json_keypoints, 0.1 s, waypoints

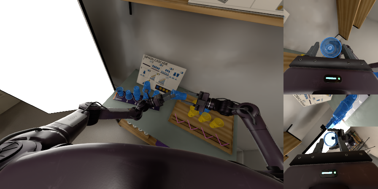R 475 -234 1061, 44 85 -28, -66 10 -74, 47. L 491 -159 1058, 28 -88 39, -74 6 67, 77. Base. Camera 126 4 1563, 56 5 -83, 9 -100 0
{"right": {"points": [422.5, -336.6, 1093.9, 497.7, -237.5, 1085.5, 452.9, -230.7, 1035.6]}, "left": {"points": [457.1, -53.5, 1010.6, 454.5, -155.5, 1090.3, 526.7, -161.7, 1025.5]}, "base": [0.0, 0.0, 0.000]}

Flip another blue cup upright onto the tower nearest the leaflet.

{"right": {"points": [422.0, -336.3, 1094.3, 497.1, -237.2, 1085.8, 452.7, -230.4, 1036.2]}, "left": {"points": [456.9, -52.9, 1011.0, 455.4, -155.6, 1088.9, 525.4, -161.1, 1026.0]}, "base": [0.0, -0.2, 0.000]}
